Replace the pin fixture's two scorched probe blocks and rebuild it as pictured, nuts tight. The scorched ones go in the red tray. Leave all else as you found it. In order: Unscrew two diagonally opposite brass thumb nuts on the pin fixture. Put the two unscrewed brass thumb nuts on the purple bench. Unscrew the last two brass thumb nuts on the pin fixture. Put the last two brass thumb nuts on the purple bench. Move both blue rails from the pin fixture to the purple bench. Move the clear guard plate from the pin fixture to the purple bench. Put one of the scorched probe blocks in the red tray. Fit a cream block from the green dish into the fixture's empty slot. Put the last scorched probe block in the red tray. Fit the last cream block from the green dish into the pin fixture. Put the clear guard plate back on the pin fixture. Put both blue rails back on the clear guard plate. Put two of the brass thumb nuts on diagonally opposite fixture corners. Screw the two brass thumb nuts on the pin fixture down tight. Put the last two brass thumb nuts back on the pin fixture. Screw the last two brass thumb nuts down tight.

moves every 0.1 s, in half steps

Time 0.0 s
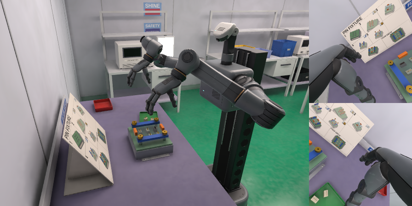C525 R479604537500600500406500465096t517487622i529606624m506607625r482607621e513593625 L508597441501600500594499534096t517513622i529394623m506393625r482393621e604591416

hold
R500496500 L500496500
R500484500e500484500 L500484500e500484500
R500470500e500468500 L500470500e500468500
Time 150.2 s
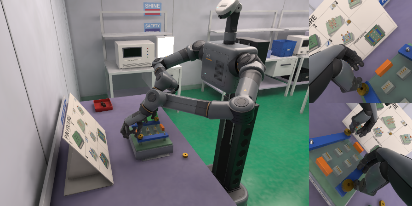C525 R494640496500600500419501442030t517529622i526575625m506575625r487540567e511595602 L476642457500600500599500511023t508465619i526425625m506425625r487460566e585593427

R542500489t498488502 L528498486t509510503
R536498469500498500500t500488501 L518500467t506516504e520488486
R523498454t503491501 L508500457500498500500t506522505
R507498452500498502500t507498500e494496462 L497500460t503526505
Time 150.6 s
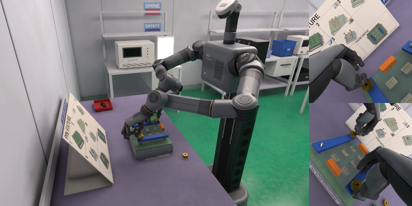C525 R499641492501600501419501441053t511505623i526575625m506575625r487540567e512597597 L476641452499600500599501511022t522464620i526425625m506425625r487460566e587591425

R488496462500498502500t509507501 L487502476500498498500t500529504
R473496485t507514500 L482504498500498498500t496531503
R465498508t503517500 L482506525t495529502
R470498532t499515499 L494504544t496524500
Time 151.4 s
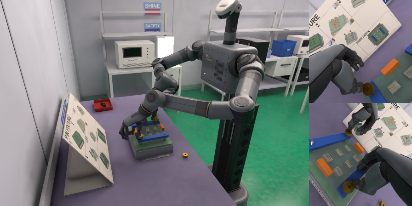C525 R494640495500600501419501441027t518531621i526575625m506575625r487540567e511595601 L474641453500600499599501512034t504476621i526425625m506425625r487460566e585592427

R543498502t495489502 L540504511t517523502
R544498506t498485502 L547504509t519526502
R542498514498498500500t502482503 L545502510t521518501
R531498507t505482503 L526494496500496502500t506494501
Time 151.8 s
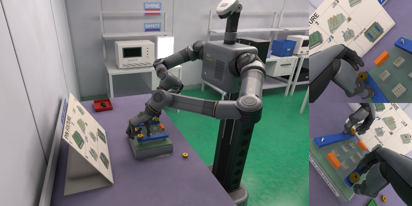C525 R501640498500600500419500441040t513518623i526575625m506575625r487540567e512597602 L483641455500600499599500511059t523500624i526425625m506425625r487460566e590592424

Rt504494501e498494500 L508500492t497484501
R499502494t503501500 Lt494483500
Rt502504500 L497504497t495489499
hold
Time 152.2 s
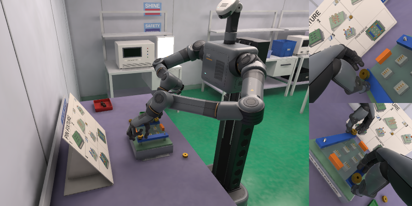C525 R501640496500600500419500441042t517517624i526575625m506575625r487540567e512596602 L483642453500600500599500512041t517483624i526425625m506425625r487460566e592592423

hold
R502498502 L501496504
R502498502 L499496504
hold
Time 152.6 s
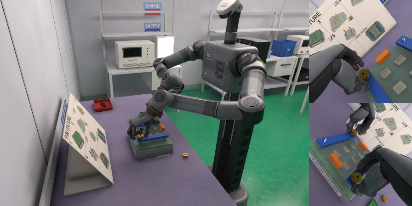C525 R501640497500600500419500441040t517518624i526575625m506575625r487540567e512596602 L483641453500600500599500512040t517482623i526425625m506425625r487460566e592592423

L500500502
hold
hold
R492500490 L487500503
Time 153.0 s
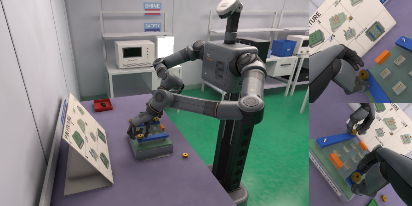C525 R501640497500600500419500441040t517518624i526575625m506575625r487540567e512596602 L483641454500600500599500512040t517482623i526425625m506425625r487460566e592592424

R485500478 L475500502
R491500469 L476500488
R498498465 L482498473
R491500467t502507499 L475500474t500492500
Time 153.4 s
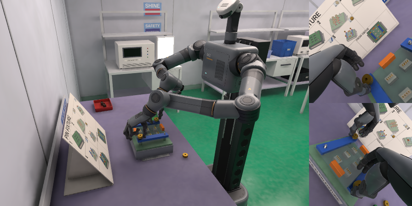C525 R500640491500600500419500441047t516512624i526575625m506575625r487540567e511596597 L479641451500600500599500512048t516490624i526425625m506425625r487460566e588592425

R475500474t502509499 L466502486t500489500e478494507
R464502494t501510499 L465500508t502487500
R461502516t499510499 L472498531t503487500
R470502534 L488498544t505490499
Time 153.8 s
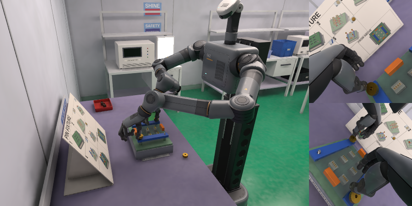C525 R494640489501600500419501441036t521523623i526575625m506575625r487540567e510596595 L473641452500600500599500512034t513476623i526425625m506425625r487460566e584591427

R481502545t494504499 L503500548t507495499
R505500540t495498500e503494533 L521500534t506502500
R523498524t496495500e503498523 L530498511t501505501
R531498497t499494501e500502500 L531500482t498507501
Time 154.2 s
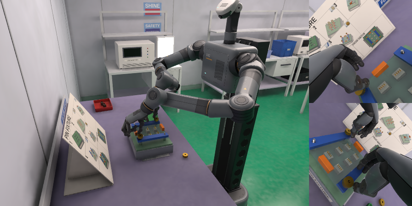C525 R496640497500600500419500441035t514523622i526575625m506575625r487540567e511595602 L477641458500600500599500512035t519477623i526425625m506425625r487460566e584592427

R533500481t501495501 L524502467
R526502469t504495501 L509502459t496505500
R515502460t507498501 L494502454t493504500
R497504460t508503501 L481502457t491499500
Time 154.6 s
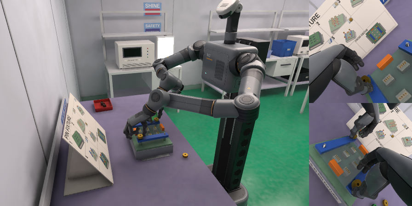C525 R500639491500600500419500441047t515512624i526575625m506575625r487540567e511596597 L479641453500600500599500512050t520492624i526425625m506425625r487460566e588591425

R479504466t507506500 L467502472t491492499
R463504490t504508500 L462502504t495489499
R461502518t501505500 L470500534t499492499
R475498537t498502500 L490494545t502497500
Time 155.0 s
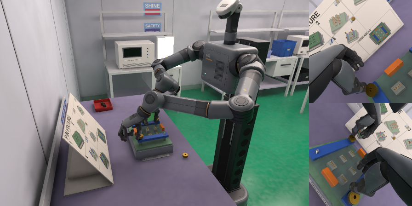C525 R494640489501600500419501441037t523522624i526575625m506575625r487540567e510596595 L473642452500600500599500513037t510478622i526425625m506425625r487460566e584592427

R490498543t494499500 L508496547t506499501
R510500537t493494500 L523500534t507504501
R525502524t494491501 L532504513t506507501
R534500504t496490501e502500502 L532500487t504507501e526492483
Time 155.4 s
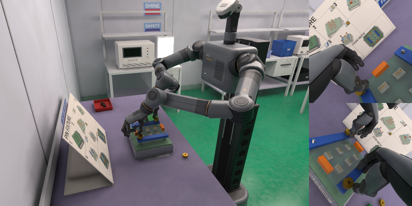C525 R495640497500600500419500441038t515520623i526575625m506575625r487540567e511596602 L477642458500600500599500512037t518479623i526425625m506425625r487460566e584593427

R535500483t498492500e498500483 L526500469t501505501e527486482
R526500469t501495500 L511502460
R515500460t504498500 L496502456t494503500
R496500462t505502500 L480502461
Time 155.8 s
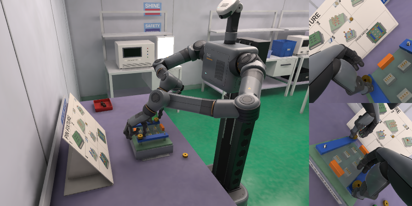C525 R500639491500600500419500441048t514511624i526575625m506575625r487540567e511596597 L479641452500600500599500512050t521492624i526425625m506425625r487460566e588591425

R478502472t505506500 L468500476t493492499
R464502494t503508500 L464500506t495488499
R460502513t502509500 L470500532t498488499
R462502512t499510500 L485496546t502490499
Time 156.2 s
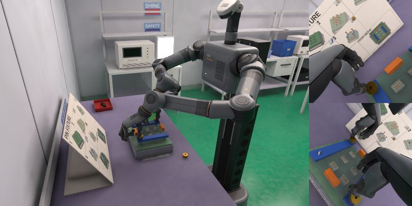C525 R495639488501600500419501441042t524516624i526575625m506575625r487540567e510596594 L474642452500600500599500513039t509481623i526425625m506425625r487460566e584591427

R465502508t495509499 L501498549t506492500
R477500528t495503500 L515500540
R492498554t498499500 L530502519t507505502
R521498552t499497500e505494550 L531498491t504506501
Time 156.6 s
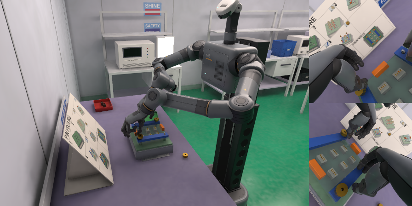C525 R490640496500600500419500441038t517521624i526575625m506575625r487540567e511595601 L477641459500600500599500512033t518475623i526425625m506425625r487460566e584593427

R544500533 L529498472t503507501
R554502506 L529502470t500507501
R551500485 L530502476t496508501
R530500484 L520502484t494505500
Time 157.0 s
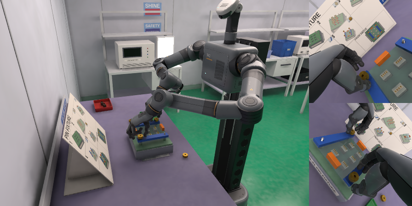C525 R501640497500600500419500441040t517519623i526575625m506575625r487540567e512596603 L483641454500600500599500512041t520482624i526425625m506425625r487460566e591592424

R512500492 Lt496502500
R500502502 Lt498499500
R497500505 L496498507
R498500502 L495498505
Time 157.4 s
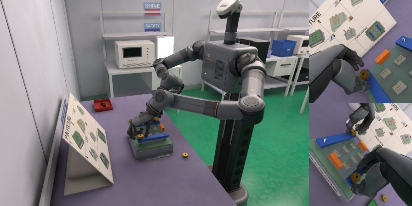C525 R501640497500600500419500441040t517519623i526575625m506575625r487540567e512597602 L483641454500600500599500512041t517482624i526425625m506425625r487460566e592592423

R492500488 L487500503
R487500476 L477500501
R493500470 L476500486
R497500467 L479500475
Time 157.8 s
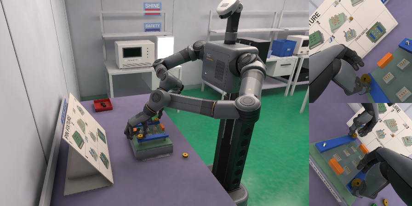C525 R500640492500600500419501441046t516513624i526575625m506575625r487540567e511597598 L479641453500600500599500512048t517489624i526425625m506425625r487460566e589592425

R489500469t501506500 L475500476t500492499
R478502470t501508500 L468500487t499489499
R480504473t500509500 L465500508t501487499e473496512
R492504480t500509500 L471500530t503487499
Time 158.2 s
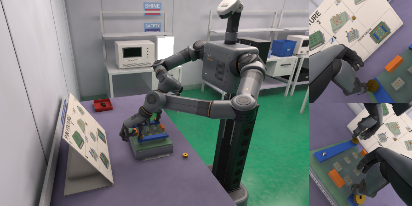C525 R497640485501600501419501441039t517520624i526575625m506575625r487540567e511597592 L474642451500600500599500512041t512482623i526425625m506425625r487460566e585591426

R519500506t500502500e500498500 L488498542t505490499
R539498534t500498500e500500525 L508498545t507495500
R526496557 L525496526t503500501
R502498562 L531498507t500505501
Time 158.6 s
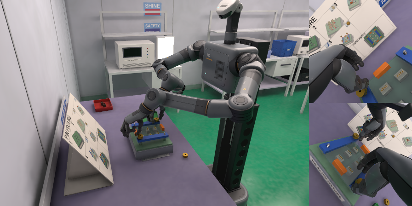C525 R502640494500600500419500441039t517519624i526575625m506575625r487540567e511597597 L476641458500600500599500512034t518475623i526425625m506425625r487460566e583592427

R492500537 L526500485t499506501
L519502471
L509504459t496507501
R503500495 L497504452t492507500
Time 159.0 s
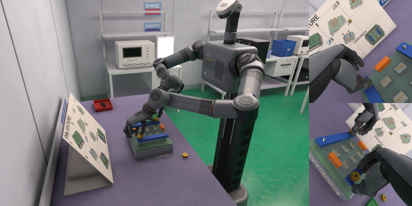C525 R501640498500600500419500441040t517519624i526575625m506575625r487540567e512596603 L479641455500600501599500512043t526484624i526425625m506425625r487460566e588592425

L483504457t491504500
L470502471t490495499
L465502500t493489499
R495502503 L471500530t496488499
